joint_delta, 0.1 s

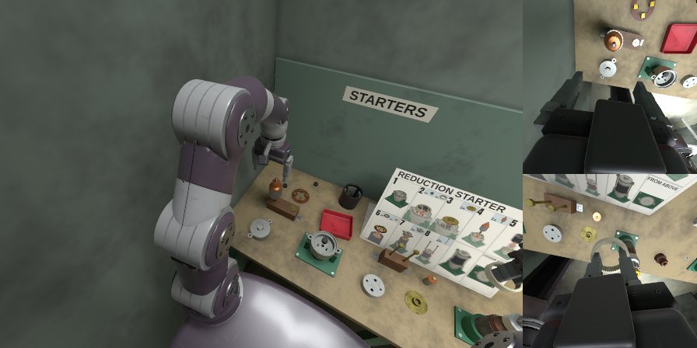R joints 31 24 11 90 0 54 -56, 428 -409 246, 1 0 -100, 41 -91 0, 33. L joints 7 11 13 100 0 55 -7, 428 232 281, 0 0 -100, 0 -100 0, 94. Torso joints 771. Base. Camera 10 37 794, 57 32 -75, 48 -88 0

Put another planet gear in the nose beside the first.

R497498500502498498504540 L503501500499501500497500 B500505500
